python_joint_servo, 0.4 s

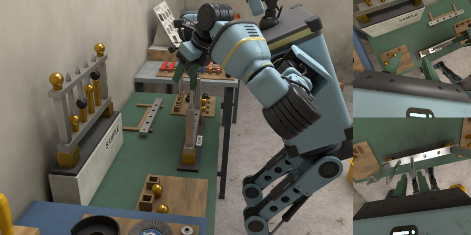R joints 130 2 -85 98 105 -94 96, 376 69 269, -1 -1 -100, 1 -100 1, 28. L joints 151 85 -82 126 -67 91 -166, 380 339 396, 41 -29 -86, -57 -82 0, 56. Torso joints 405. Base. Camera 264 1279 718, 13 -89 -44, -99 -15 0
right.servo_j([2.271, 0.042, -1.476, 1.715, 1.833, -1.648, 1.683])
right.gripper.move(0.028)
left.servo_j([2.631, 1.478, -1.428, 2.205, -1.170, 1.592, -2.903])
left.gripper.move(0.056)
torso.move(0.405)
base.move(0.000, 0.000, 0.000)

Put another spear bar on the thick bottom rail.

right.servo_j([2.316, 0.128, -1.434, 1.751, 1.884, -1.696, 1.651])
right.gripper.move(0.032)
left.servo_j([2.629, 1.477, -1.430, 2.207, -1.172, 1.590, -2.901])
